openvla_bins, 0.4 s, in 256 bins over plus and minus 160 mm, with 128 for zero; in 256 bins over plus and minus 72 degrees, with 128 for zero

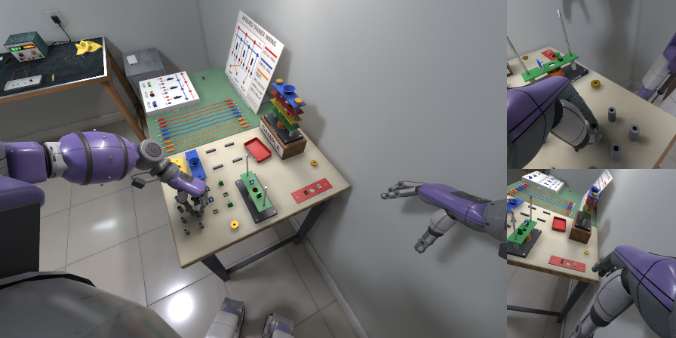R 322 108 420, -17 59 79, -16 -80 57, 96, tips 15 -12 123, 21 106 124, 4 106 125, -13 107 122. L -179 135 615, 2 87 50, -100 4 -3, 1, tips 15 -34 125, 16 -57 126, 7 -43 73, -10 -40 64. Base. Camera 606, 0 -58 -82

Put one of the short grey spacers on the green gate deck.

128 128 128 128 128 128 255 128 128 128 128 128 128 128 128 128 128 128 128 134 109 110 128 128 128 0 128 126 128 128 129 128 128 128 126 128 128 126 128 128 128
